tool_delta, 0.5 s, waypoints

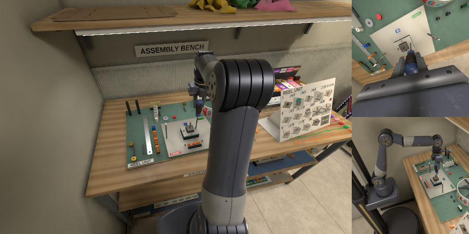R 115 457 558, 0 100 -2, 99 0 12, 31. Base. Camera 688, 0 70 72, 100 0 0

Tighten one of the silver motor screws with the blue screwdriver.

R495491500498500370491 B500500500
